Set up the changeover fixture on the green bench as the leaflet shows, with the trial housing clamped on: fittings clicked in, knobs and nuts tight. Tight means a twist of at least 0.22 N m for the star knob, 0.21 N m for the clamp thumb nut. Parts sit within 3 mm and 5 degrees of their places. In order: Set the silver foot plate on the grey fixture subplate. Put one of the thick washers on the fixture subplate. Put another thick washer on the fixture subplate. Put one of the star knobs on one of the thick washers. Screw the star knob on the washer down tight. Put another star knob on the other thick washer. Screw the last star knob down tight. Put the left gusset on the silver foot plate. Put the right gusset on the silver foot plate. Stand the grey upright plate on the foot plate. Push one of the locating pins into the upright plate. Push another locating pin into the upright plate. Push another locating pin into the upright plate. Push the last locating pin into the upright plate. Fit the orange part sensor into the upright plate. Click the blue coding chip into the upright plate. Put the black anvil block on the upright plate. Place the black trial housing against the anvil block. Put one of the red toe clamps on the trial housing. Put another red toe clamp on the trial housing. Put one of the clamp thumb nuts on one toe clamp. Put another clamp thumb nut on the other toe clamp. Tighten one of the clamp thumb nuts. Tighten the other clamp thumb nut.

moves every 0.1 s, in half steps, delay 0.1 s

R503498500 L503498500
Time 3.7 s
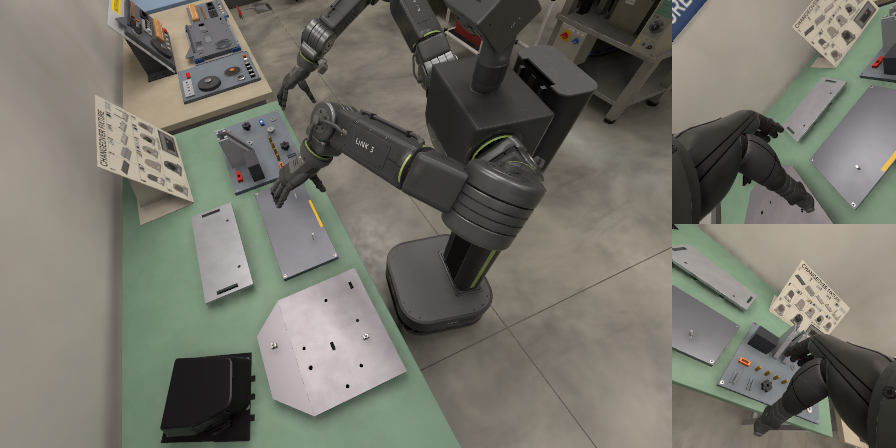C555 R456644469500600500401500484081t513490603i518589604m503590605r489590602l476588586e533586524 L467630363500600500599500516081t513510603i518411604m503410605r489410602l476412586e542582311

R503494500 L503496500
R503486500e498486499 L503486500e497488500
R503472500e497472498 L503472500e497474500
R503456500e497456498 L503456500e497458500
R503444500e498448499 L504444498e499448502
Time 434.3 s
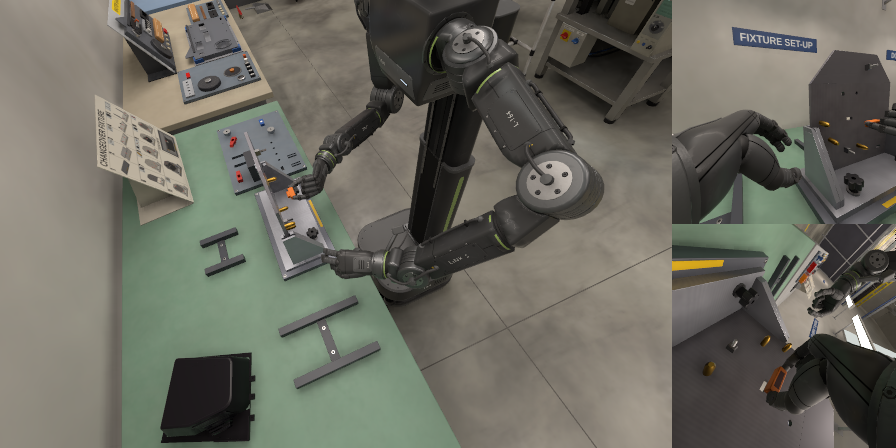C555 R453664393407503463537500407019t513518604i512561605m505538553r491535547l482535543e528663492 L483665343444562556583546532030t512482604i520439606m505439606r492466556l482467550e576596329

R463496476
hold
Rt500523493i504476492r500501499
hold
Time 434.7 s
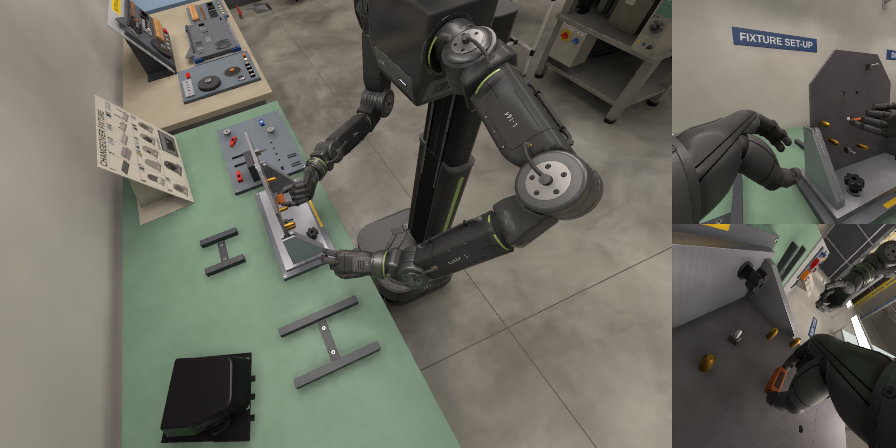C555 R447664389407500462538500407019t513518604i512561605m505538553r491535547l482535543e520663489 L482665343444562556583546532030t512482604i520439606m505439606r492466556l482467550e576596329

R502498501
hold
hold
hold
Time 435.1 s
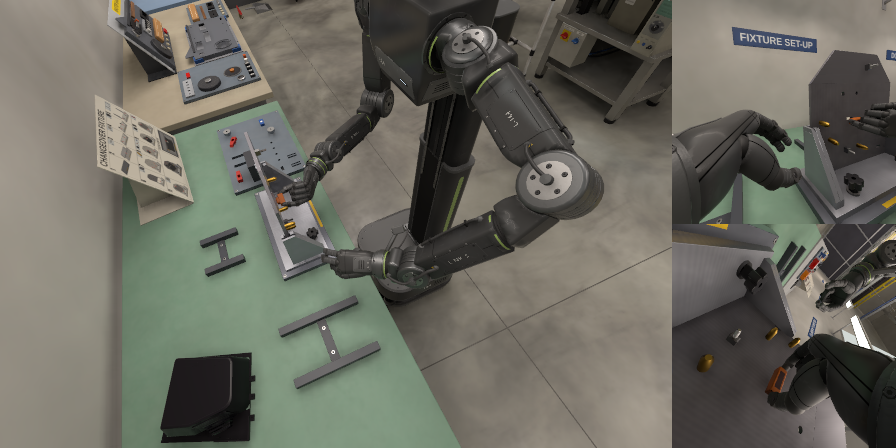C555 R447663388407500462538500407019t511518604i512561605m505538553r491536547l482535543e520663489 L482665343444562556583546532030t512482604i520439606m505439606r492466556l482467550e576596329

hold
R503498502497496505500
R500500503493490510500
R500500503490482517500
R498502506488478521500
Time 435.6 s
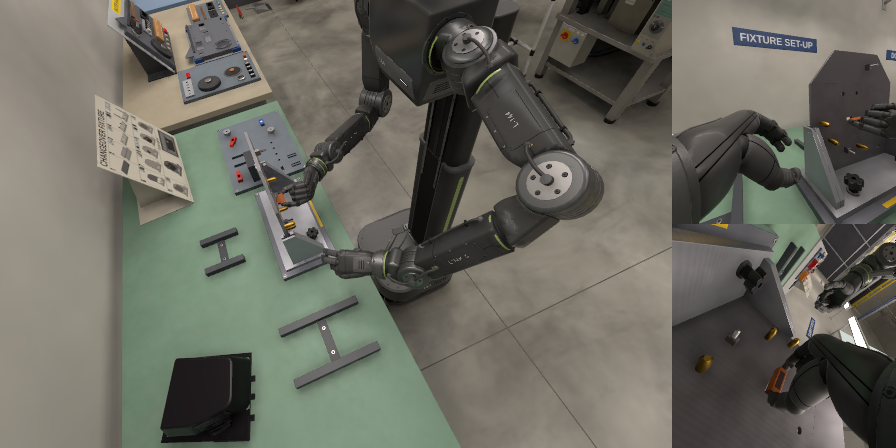C555 R447663388408498460540500408019t511518604i512561605m505538553r491536547l482535543e517663490 L483665343444562556583546532030t512482604i520439606m505439606r492466556l482467550e576596329

R497502508489480519500t503523493
R495502507490482515500
R495502504
R494500501
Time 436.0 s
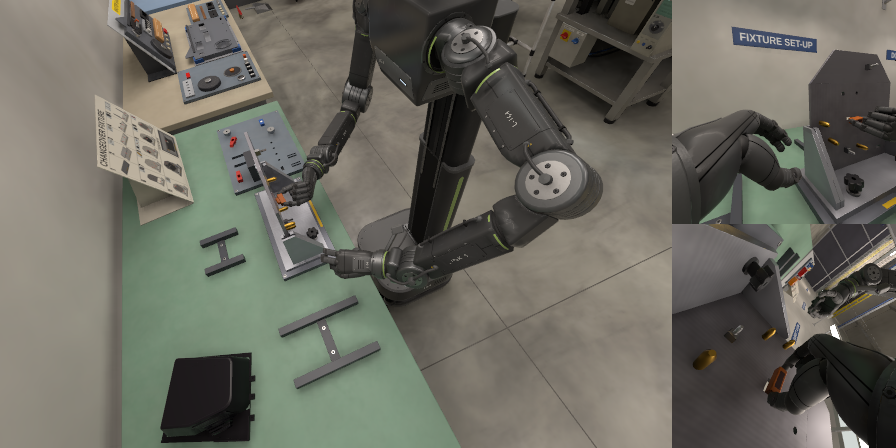C555 R447663388414485451550498413019t511518604i512561605m505538553r491536547l482535543e502662499 L482665343444562556583546532030t512482604i520439606m505439606r492466555l482467550e576596329

R496500502
R497502505
hold
R497502508
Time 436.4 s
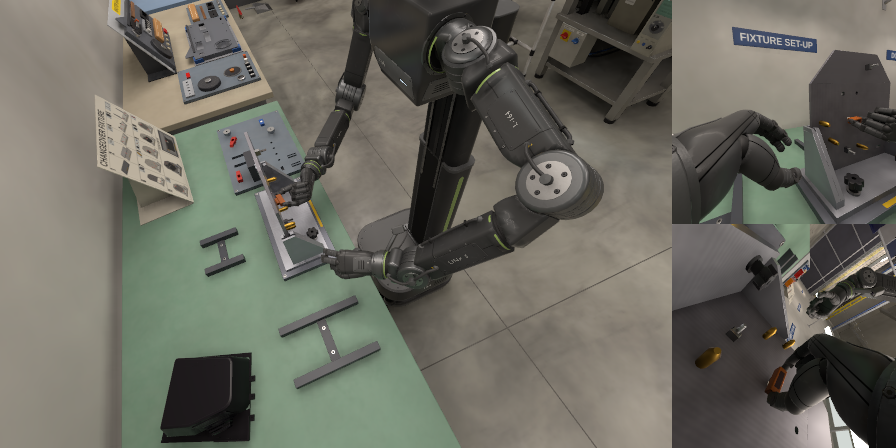C555 R446664388416483449552498415019t512518604i512561605m505538553r491536547l482535543e497661500 L483665343444562556583546532030t512482604i520439606m505439606r492466556l482467550e576596329

R498498503502504497500
R500496500504508491500
R500494497506512487500
R500492497509514484500
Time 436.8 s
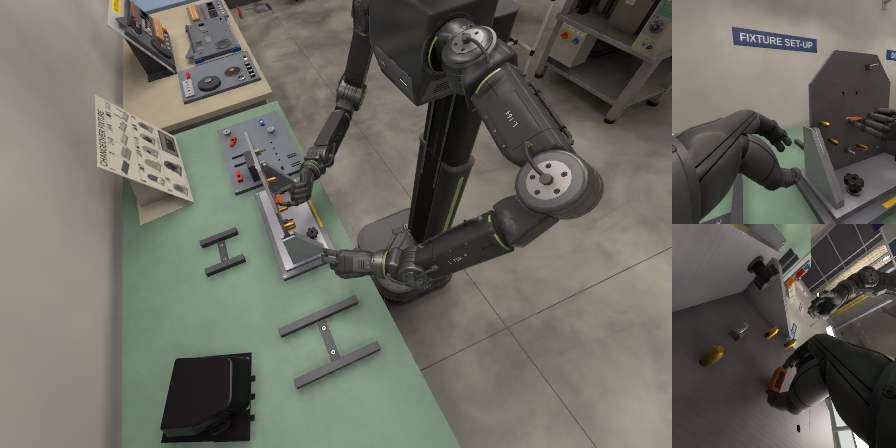C555 R446664388415485450551498414019t511518604i512561605m505538553r491536547l482535543e499661499 L482665343444562556583546532030t512482604i520439606m505439606r492466556l482467550e576596329

R500492497509514484500
R500494497506514485500
R500494497505512486500
R498496499504510491500
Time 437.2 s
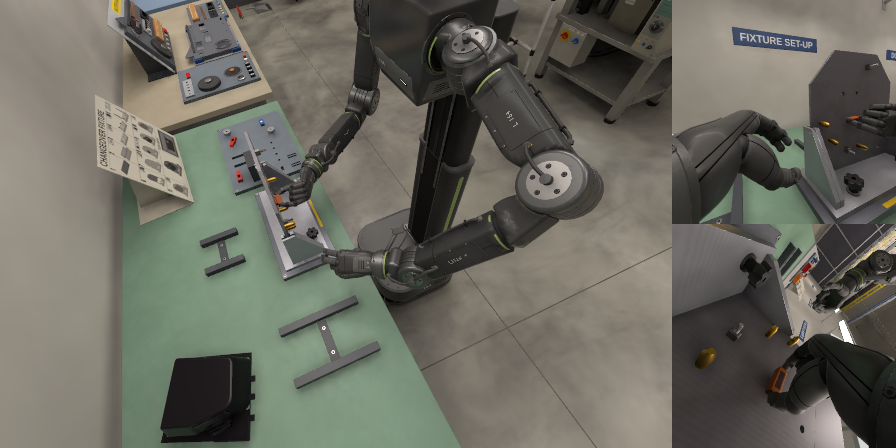C555 R445663387410495456544498410019t511518604i512561605m505538553r491536547l482535543e510663493 L482665343444562556583546532030t512482604i520439606m505439606r492466556l482467550e576596329

R497496500503506492500
R499498502
Rt504524493
hold
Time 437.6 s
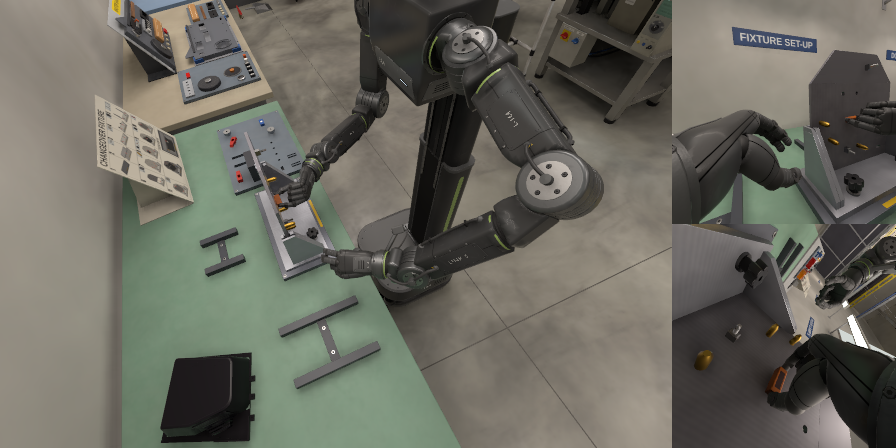C555 R445663387408501460540498408019t511518604i512560605m505538553r491536547l482535543e516663489 L482665343444562556583546532030t512482604i520439606m505439606r492466555l482467550e576596329

hold
hold
hold
R499498502t504534486i506467485
R496498499t506540481i508461480
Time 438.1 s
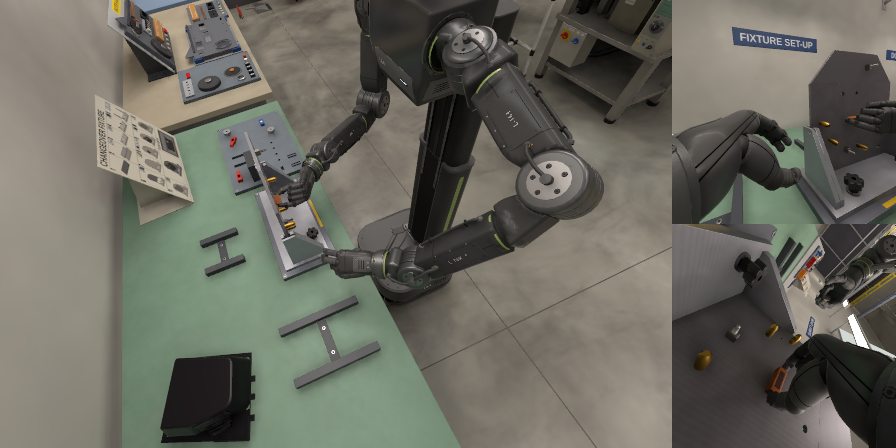C555 R445663387408501460540498408019t512518604i512560605m505538553r491536547l482535543e516663488 L482665343444562556583546532030t512482604i520439606m505439606r492466556l482467550e576596329

R491498499t506542479i508460478
R487498498
R483498496i508459478
R480500493
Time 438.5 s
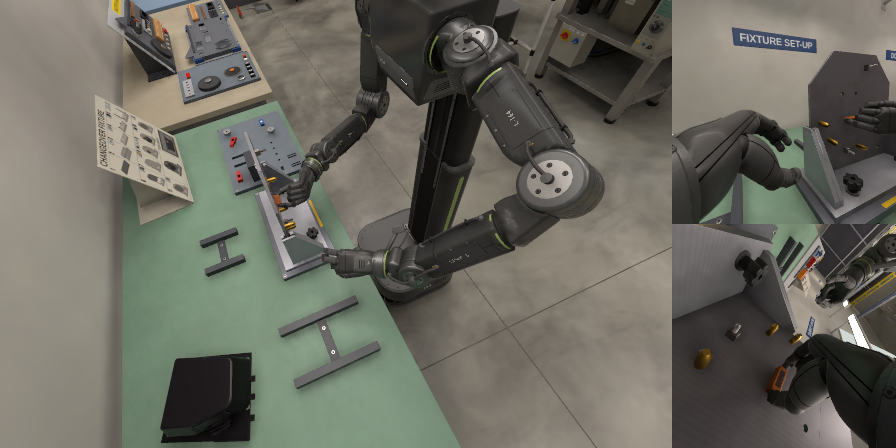C555 R444663387408501460540498408017t512520604i512561605m505538553r491536547l482535543e515663488 L483665344444562556583546532030t512482604i520439606m505439606r492466556l482467550e576596329

hold
R485500494
R492500497
R500500500
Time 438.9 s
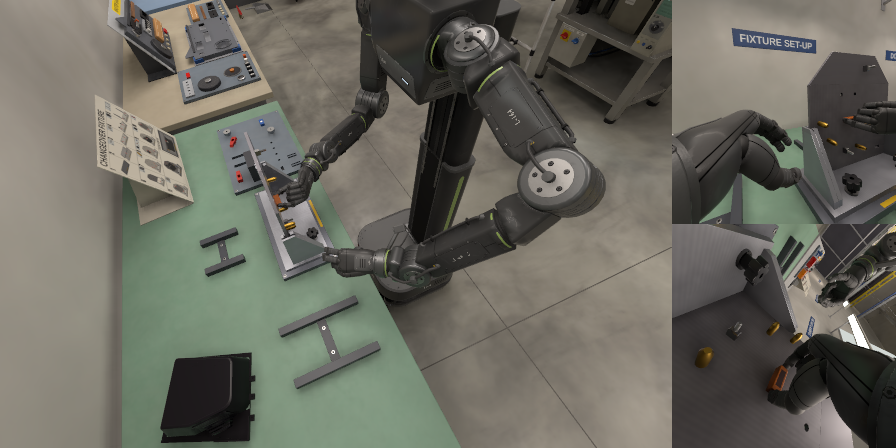C555 R444663387408501460540498408017t512520604i512561605m505538553r491536547l482535543e514663488 L483665344444562556583546532030t512482604i520439606m505439606r492466556l482467550e576596329

R508500503
R514500505
hold
hold
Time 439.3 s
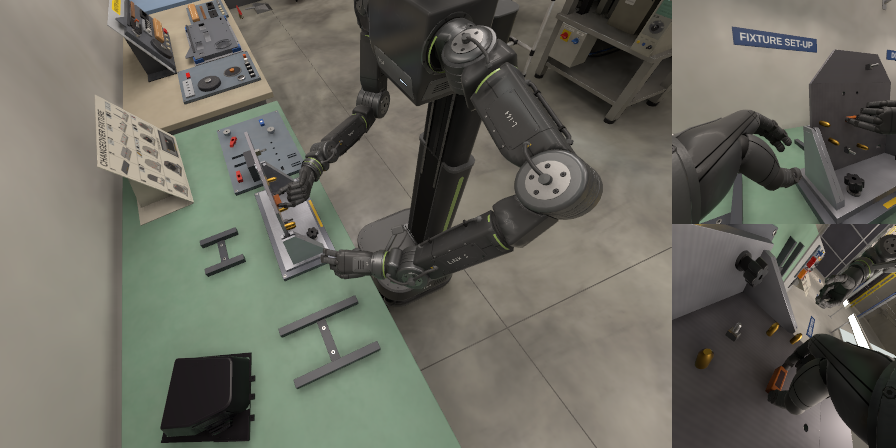C555 R445663387408501461539498408017t512520604i512561605m505538553r491536547l482535543e516663488 L482665343445562556583546532030t512482604i520439606m505439606r492466555l482467550e575596329

R509498504
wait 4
R506498502t503523493i504476493
R503500500t499500500i500499500
R502500501t500499500i500501500
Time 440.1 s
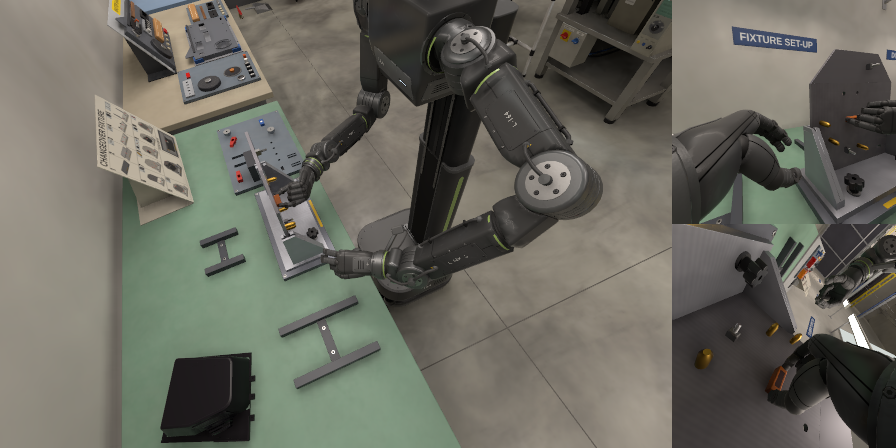C555 R445663387408501461539498408018t512519604i512561605m505538553r491536547l482535543e517663488 L482665343444562556583546532030t512482604i520439606m505439606r492466556l482467550e576596329

R503500502t500499500i499502500
R514500508t500500499i500502500
R528498512t500499500i500503500
R548498522t501491500i500508500m500499503r500499503l500499503
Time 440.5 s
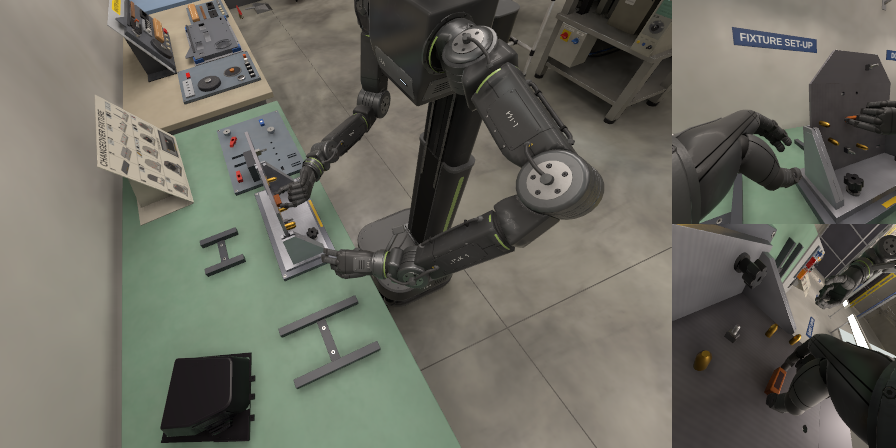C555 R445663387408501460540498408022t512516604i512564605m505538553r491536547l482535543e517663488 L483665343444562556583546532030t512482604i520439606m505439606r492466556l482467550e576596329

R562498527t501492500i500506500m500500505e555502527
R562498527t501495500i501502500m500500505r500499506l500498505e552500527
R548498522m500500505r500499504
R528498515t500501500i500499500m500500504r500500503l500500502
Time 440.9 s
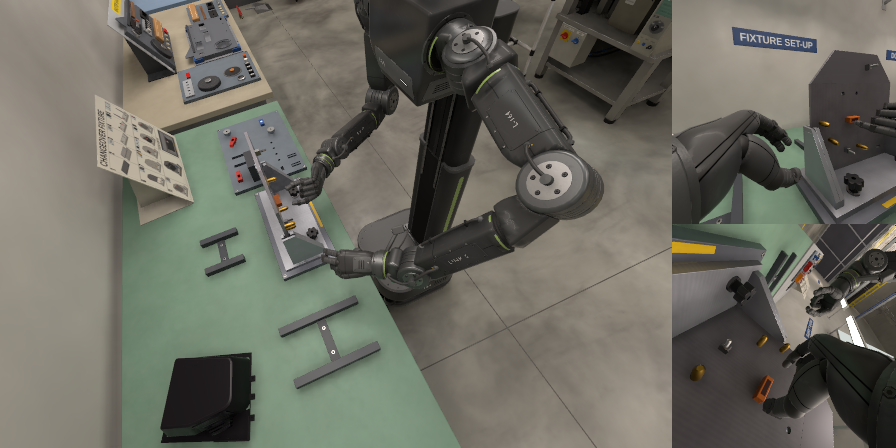C555 R454663391408501460540498408032t512509604i512570605m505537557r491535550l481534546e525663492 L483665343444562556583546532030t512482604i520439606m505439606r492466556l482467550e576596329

Rm500499504r500500502l501500501
R505500503l501500501
hold
Rr500500501l500500501
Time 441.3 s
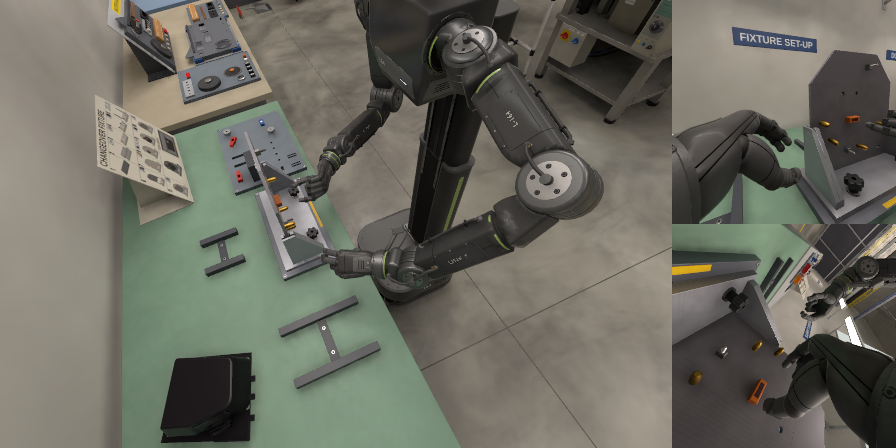C555 R458663392408501460540498408031t513510604i512569605m505536562r491534554l482533549e528663494 L482665343444562556583546532030t512482604i520439606m505439606r492466555l482467550e576596329

Rl500500501
hold
Rr500499501
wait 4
R501496506496500499500
R499492509489498495500
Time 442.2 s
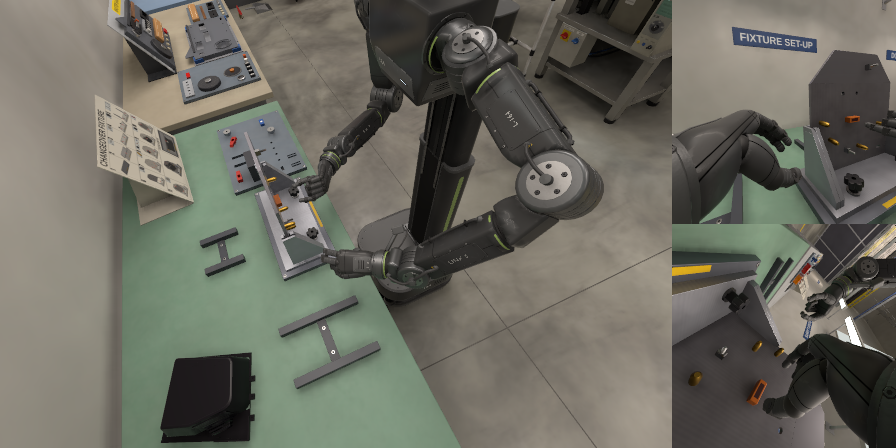C555 R458663392408501460540498408031t513510604i512569605m505536562r491534556l482533550e528663494 L482665343444562556583546532030t512482604i520439606m505439606r492466555l482467550e576596329

R497486515480496486500
R495482524471492479500
R492478531462490471500
R488476541456488462500
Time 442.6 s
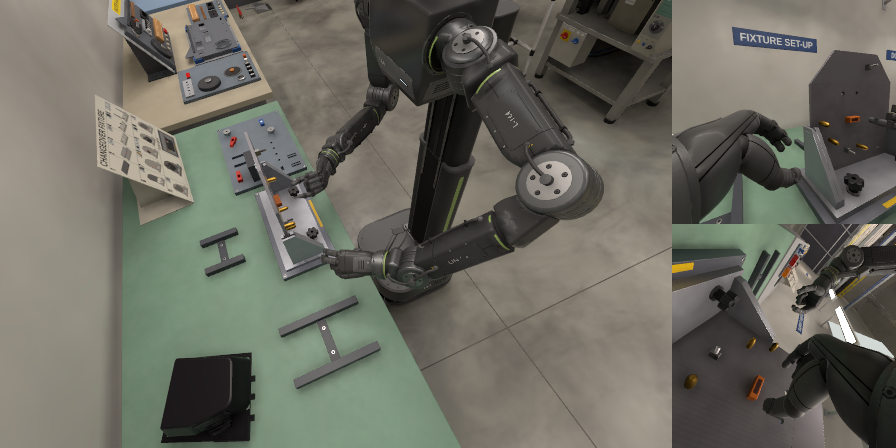C555 R457661394410504458541484410031t513510604i512569605m505536562r491534556l482533550e525663497 L482665343444562556583546532030t512482604i520439606m505439606r492466555l482467550e576596329

R484474550452486451500
R477474560448484441500
R469474571447484433500e399474600
R460478584447486423500e391460609
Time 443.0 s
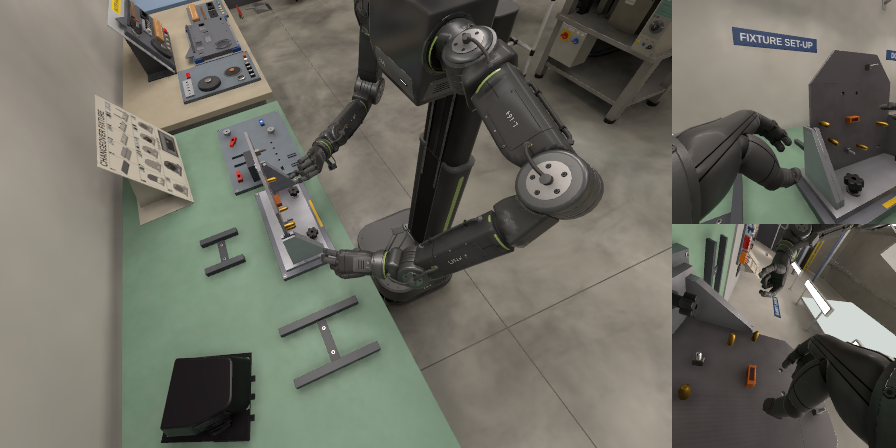C555 R454657402416516448538449423031t513510604i512569605m505536562r491534556l482533550e514663509 L482665343444562556583546532030t512482604i520439606m505439606r492466555l482467550e576596329

R448484598448490411500e389444615
R435490609452498402500e392426617
R424496620455506394500e398408616
R412502634460518391500e408392616
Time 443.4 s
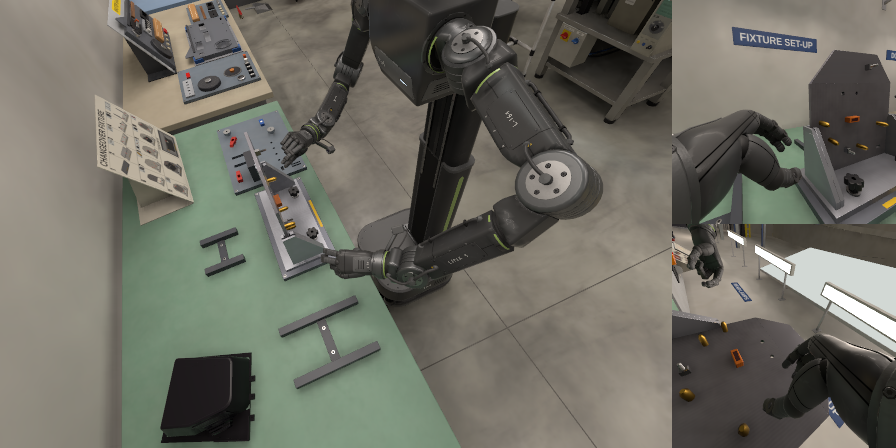C555 R446655417434538436506417445030t513510604i512569605m505536562r491534556l482533550e496655528 L482665343444562556583546532030t512482604i520439606m505439606r492466555l482467550e576596329

R405510651462532387500e420376613
R401516667467546388500e436364607
R404520684472560392500e454354600
R412520700475574397500e471348592
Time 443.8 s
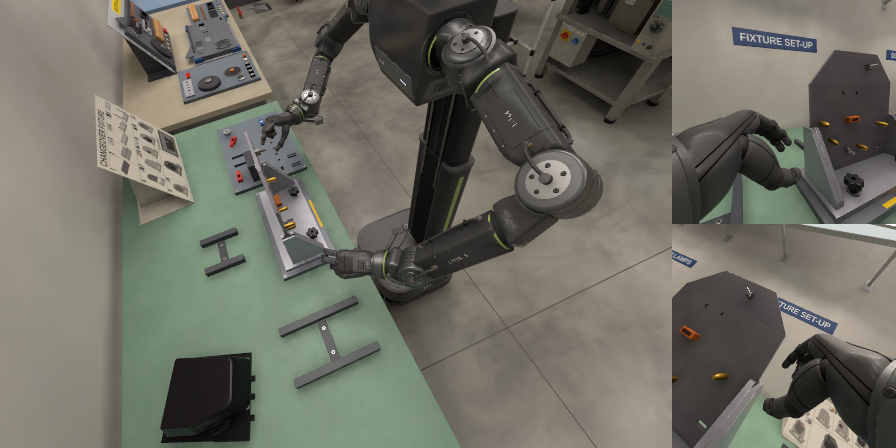C555 R431658442455561434444424468030t513510604i512569605m505536562r491534556l482533550e482636547 L482665343444562556583546532030t512482604i520439606m505439606r492466555l482467550e576596329

R426518715477586405500e488346582
R443514725480596414500e505352570
R466506728484602425500e520360558
R489500726488606437500
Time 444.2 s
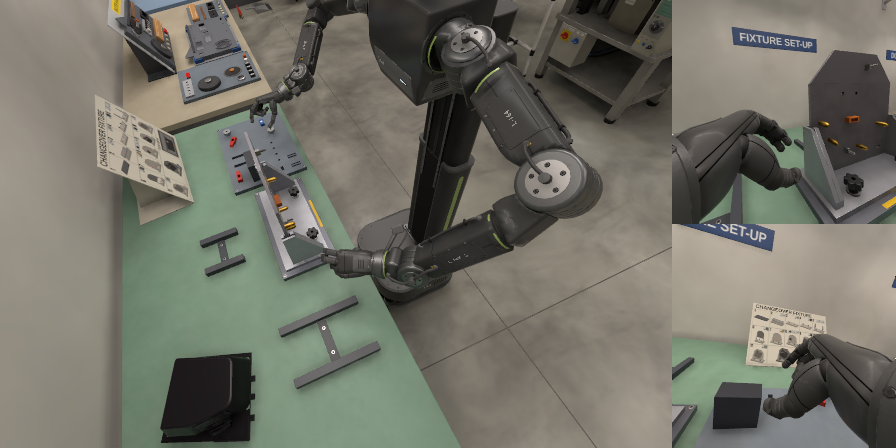C555 R419661477463575444407465513030t513510604i512569605m505536562r491534556l482533550e479610562 L482665344444562556583546532030t512482604i520439606m505439606r492466555l482467550e576596329

R512492715491604447500
R529486695493598458500
R540482671495588465500e544414521
R547482644497578473500
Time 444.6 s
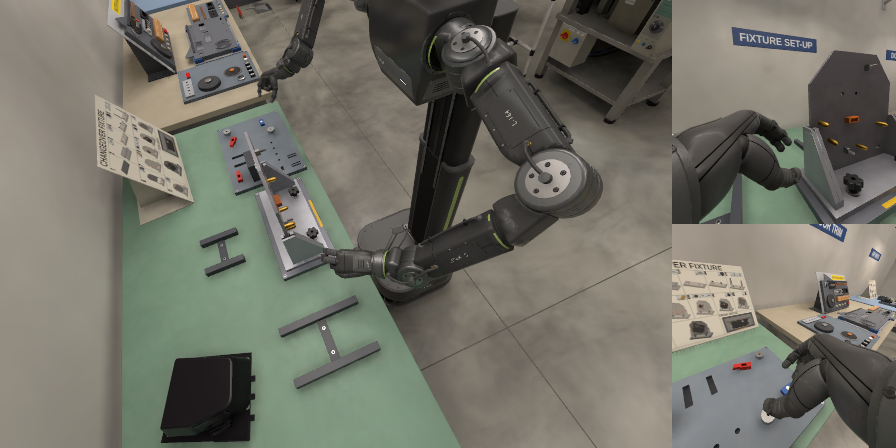C555 R420660513460583462425494565030t513510604i512569605m505536562r491534556l482533550e485589570 L482665344444562556583546532030t512482604i520439606m505439606r492466555l482467550e576596329

R548482615498566479500
R542486586499550484500
R531490556500534490500
R518494530
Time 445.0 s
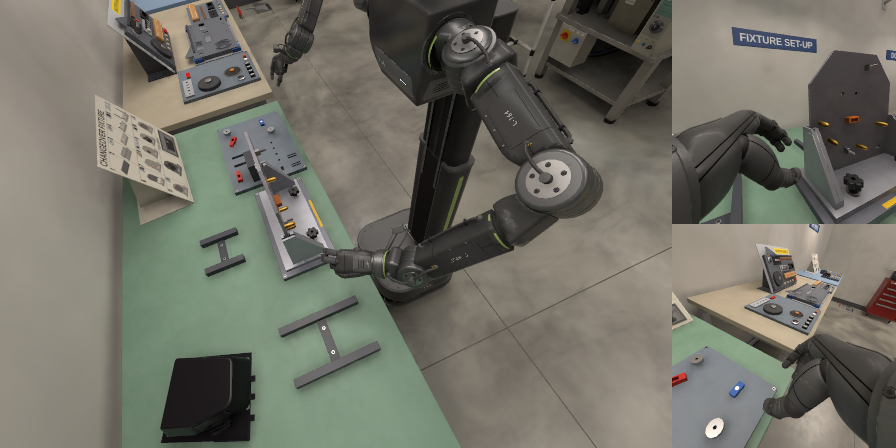C555 R427658532458587475453502588030t513510604i512569605m505536562r491534556l482533550e492578572 L482665344444562556583546532030t512482604i520439606m505439606r492466555l482467550e576597329

hold
R502500504501502498500
R502500501
hold
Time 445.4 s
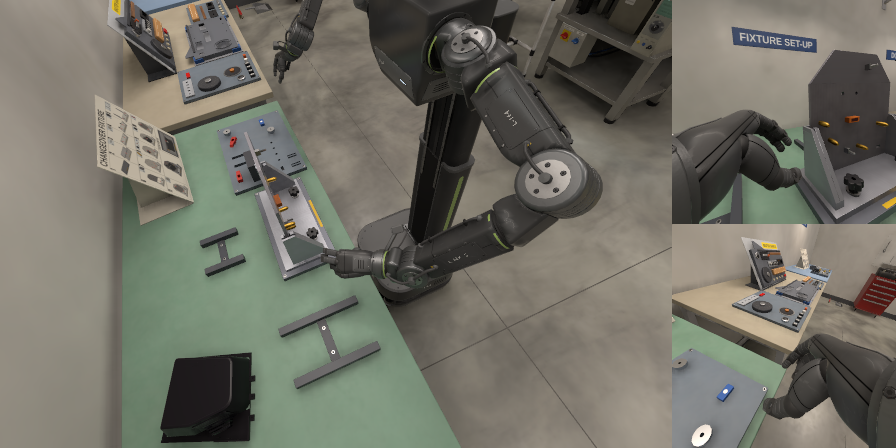C555 R428657534459588478457503590030t513510604i512569605m505536562r491534556l482533550e493576572 L482665344444562556583546532030t512482604i520439606m505439606r492466556l482467550e576597329

hold
hold
hold
R501500498
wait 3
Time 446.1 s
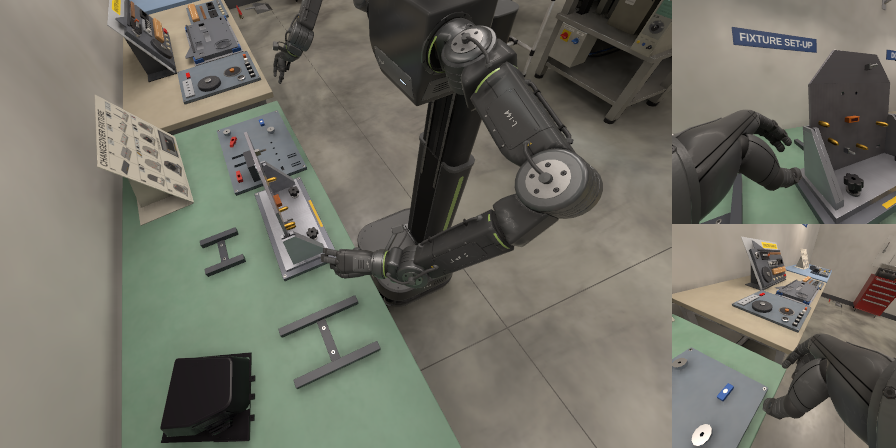C555 R428658534459588478457503590030t513510604i512569605m505536562r491534556l482533550e493576572 L482665344444562556583546532030t512482604i520439606m505439606r492466556l482467550e576597329

R489514495
R472532488
R447556477
R429576472
R418590467
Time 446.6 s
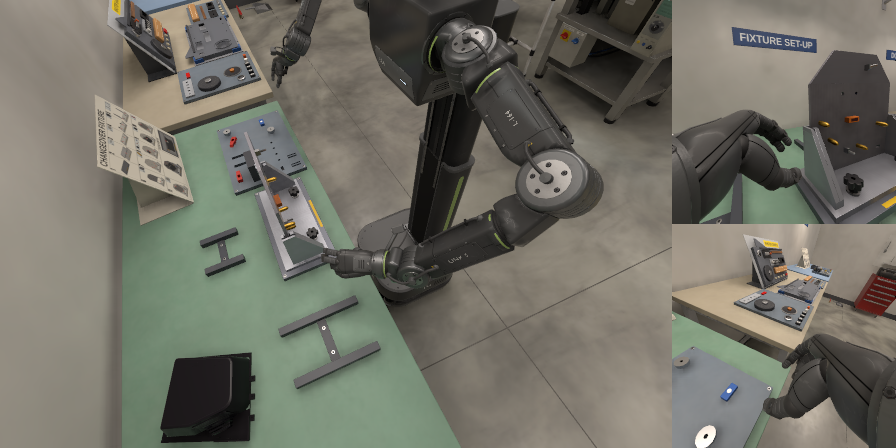C555 R424662532459588478457503590030t513510604i512569605m505536562r491534556l482533550e489582571 L482665344444562556583546532030t512482604i520439606m505439606r492466556l482467550e576597329

R417596465499502502500
R429596469
R444592475
R461582482
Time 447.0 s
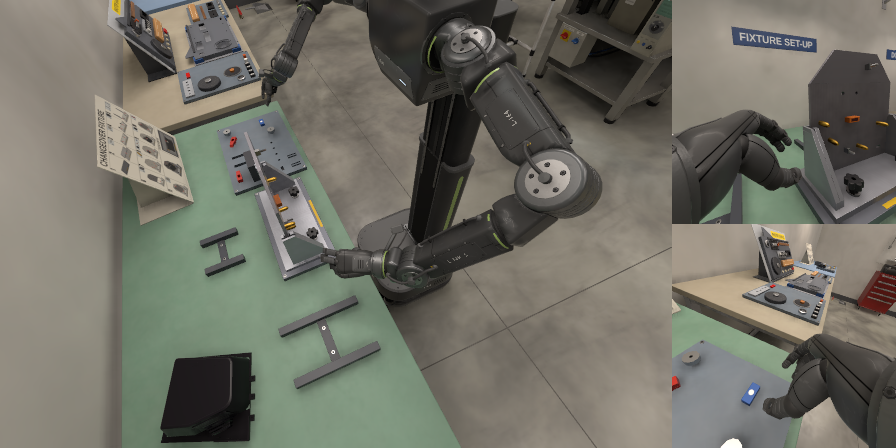C555 R410677527459588477458504591030t513510604i512569605m505536562r491534556l482533550e480600565 L482665344445562556583546532030t512482604i520439606m505439606r492466556l482467550e576596329

R476566488e477550467
R487542494
hold
R500506500
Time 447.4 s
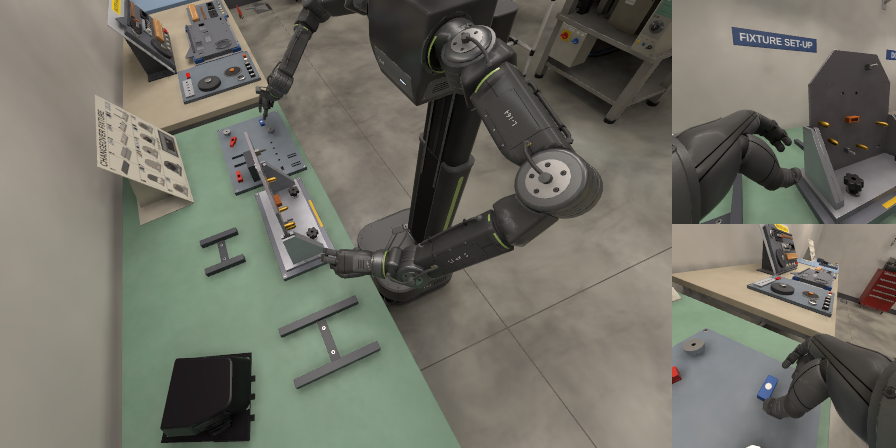C555 R405689524459588477458503591030t513510604i512569605m505536562r491534556l482533550e475610560 L482665344444562556583546532030t512482604i520439606m505439606r492466555l482467550e576596329

hold
hold
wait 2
R496514499500498500500
R490528497t500503500i500497500
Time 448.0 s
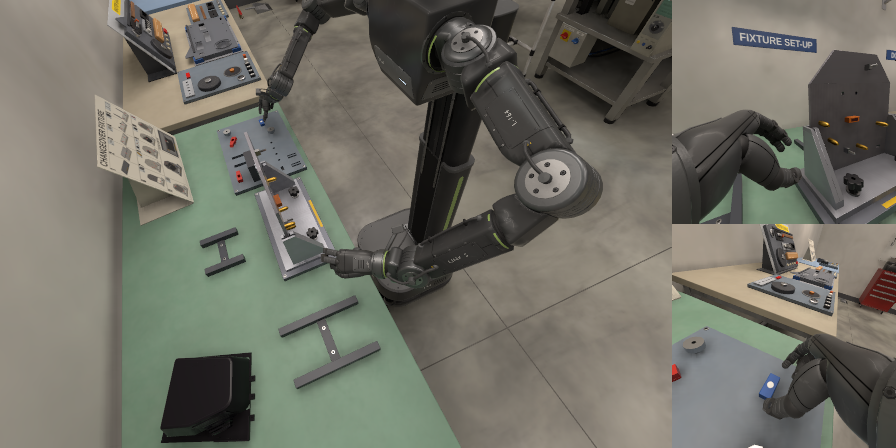C555 R405690524458588478458503591030t513510604i512569605m505536562r491534556l482533550e475610559 L482665344444562556583546532030t512482604i520439606m505439606r492466555l482467550e576596329

R487538498t500505500i500495500
R490536497t500505500i500495500
R494524498t500504500i500495500
Rt500504500i500495500
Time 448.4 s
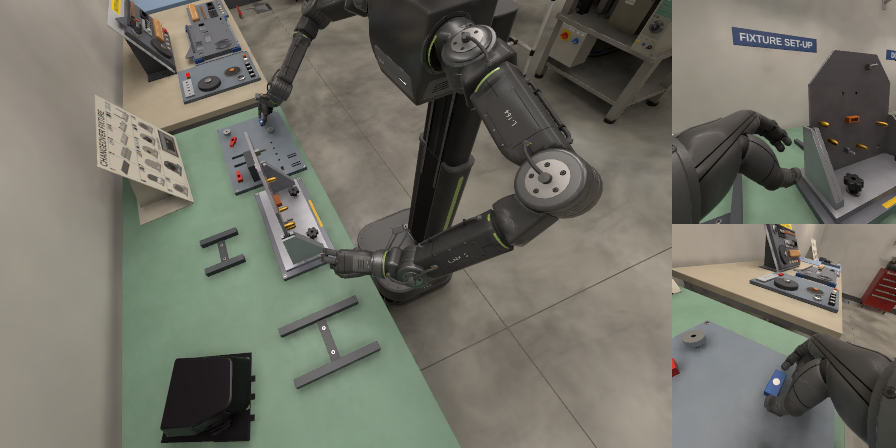C555 R403695524459588477457503590025t513513604i512565605m505536562r491534556l482533550e474614557 L482665344444562556583546532030t512482604i520439606m505439606r492466555l482467550e576596329

Ri500495500
Rt500499500i500497500
Rt500508499i501490498m500500499r500500499
Rt501519496i502481495m500500497r500500497l501500498
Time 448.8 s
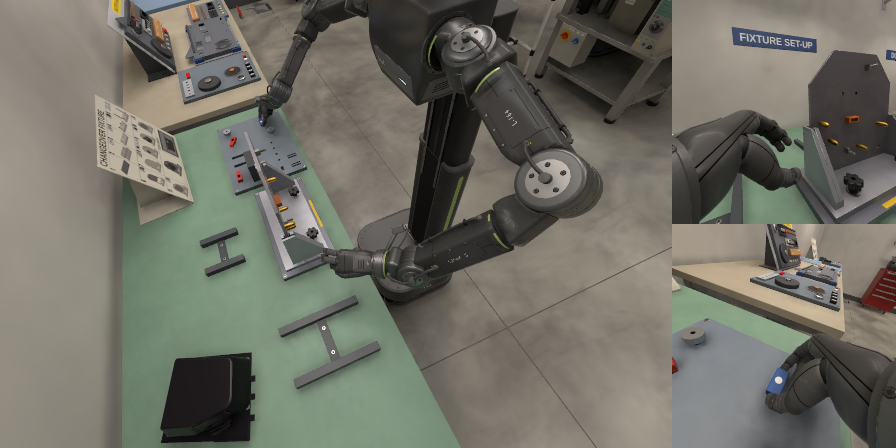C555 R402697524458588477457503590022t513515604i512562606m505536562r491534556l482533550e474615556 L482665344444562556583546532030t512482604i520439606m505439606r492466555l482467550e576596329

Rt502527492i504474491
Rt502518496i503482495m500500497
R502492501t501516496i502484495m500500497r500500498l501500498
R502478501t501510498i500489497r500500498
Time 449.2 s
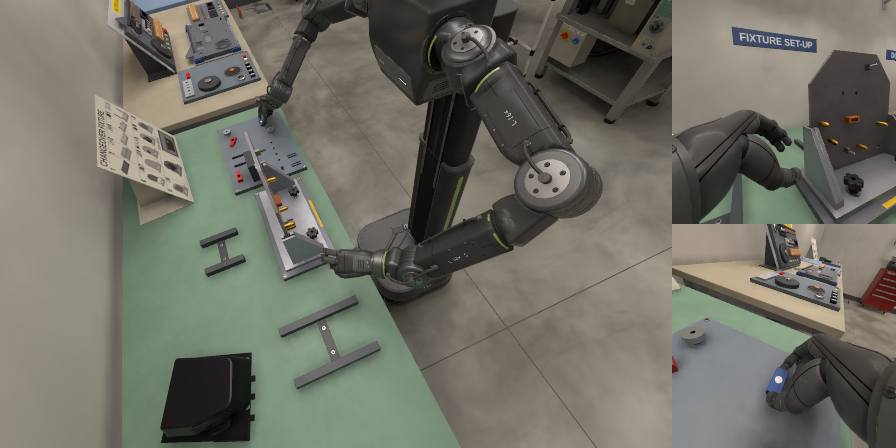C555 R402697524459588477457503590018t513517604i514560605m505536559r492533553l482533548e474615556 L482665344444562556583546532030t512482604i520439606m505439606r492466556l482467550e576596329

R502456501i501489498m500500497r500500498l500500498
R503432500500498500500r500500498l500500498
R506422492506494502500m500500497r500500498
R513426475514486505500t501513498i501486497r500500498l500500498
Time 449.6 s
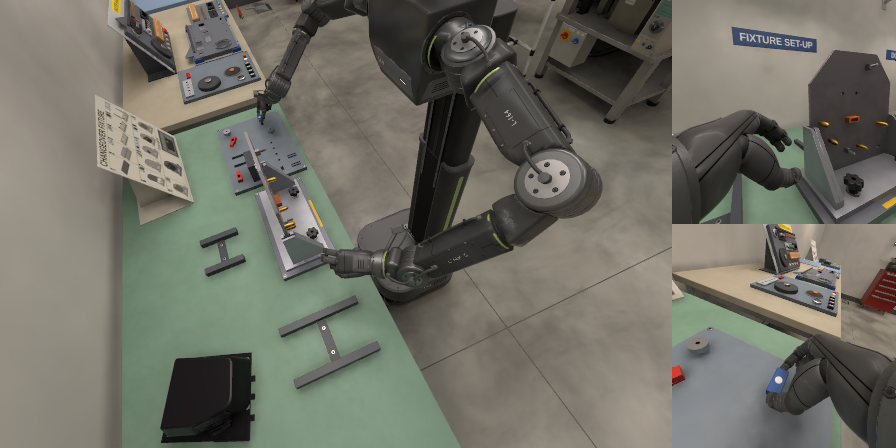C555 R402689523459588477457503590019t513517604i513561605m505536556r492533550l482533545e474612558 L482665344444562556583546532030t512482604i520439606m505439606r492466555l482467550e576596329

R521440461521478508500t502516496i502483495m500501498r500501498l500501498
R526458450526470511500t502519495i502481494
R528470444530466514500t502522494i503479493m500501499
R530478440531466515500t502524493i503477492r500501499l500501499
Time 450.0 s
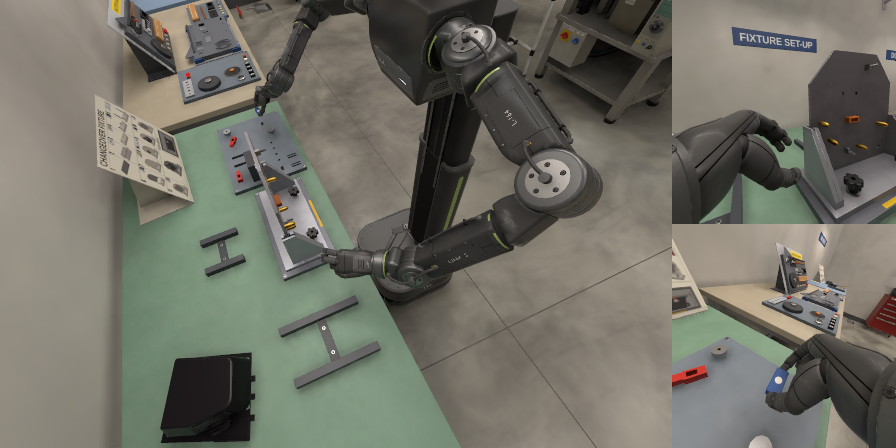C555 R405680517457589483446490583019t513517604i513560605m505537553r492534548l482534543e475609560 L482665344444562556583546532030t512482604i520439606m505439606r492466556l482467550e576596329

R529482442528468512500t502526492i503476492e501530488
R524486446522472511500i504476492e525558493
R520488455519476508500r500501499e561594494
R518490471517482507500e579604492
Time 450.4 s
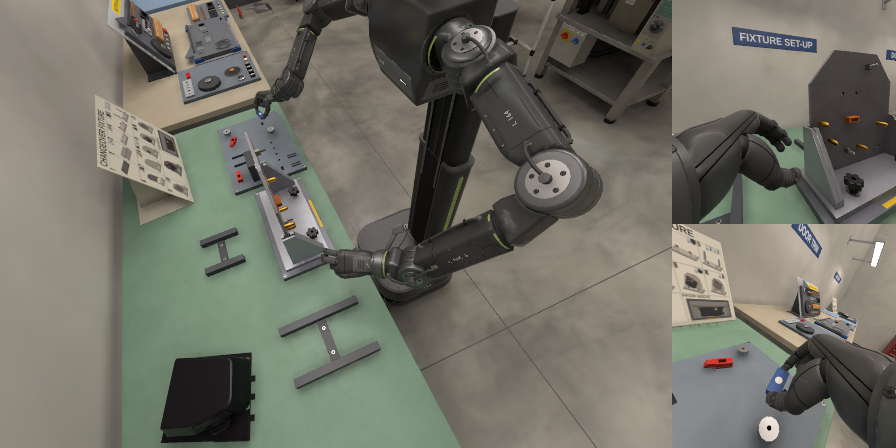C555 R409677507454588488433474569019t513517604i513560605m505538553r492535547l482535543e476613558 L482665343444562556583546532030t512482604i520439606m505439606r492466556l482467550e576596329

R523488477520482509500e574590489
R526486470525478513500e558570485
R530482455530472514500e540554482
R529482445531468515500e534548480
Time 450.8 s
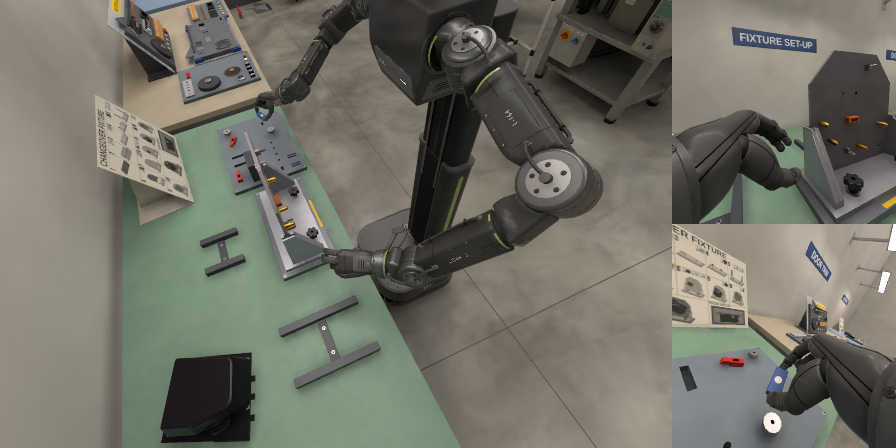C555 R413675502451587493427463557019t512518604i515560605m505538553r492536547l482535542e487628557 L482665344444562556583546532030t512482604i520439606m505439606r492466555l482467550e576596329

R529482442531466515500e534546480
R532482442531464515500t504525492r499501500e537546479
R533480443531464515500e539544479
R533480443531466515500e541542477
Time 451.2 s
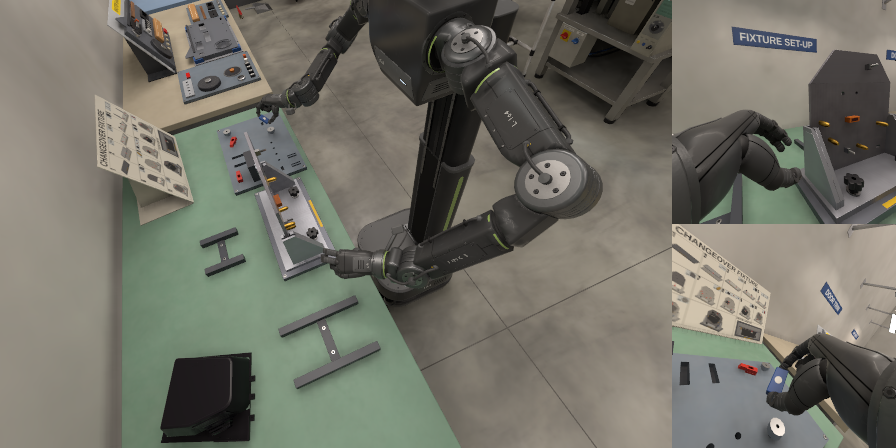C555 R417671492445583498421449534019t512518604i515560605m505538553r492536547l482535542e492636554 L482665343444562556583546532030t512482604i520439606m505439606r492466556l482467550e576596329

R532480444531466515500e542540476
R531482443532466513500e540536475
R531480443532466513500e529528479
R531482443532466513500t504525492
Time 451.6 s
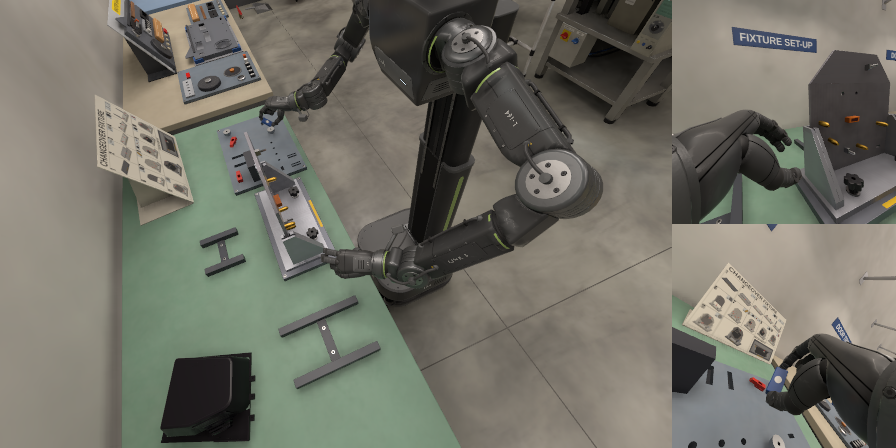C555 R422668483439579502421439507019t513518604i515560605m505538553r491536547l482535542e499642550 L482665343444562556583546532030t512482604i520439606m505439606r492466555l482467550e576596329

R531480443531464515500
R531480443530464514500
R531480443530464514500
R532482444530464514500
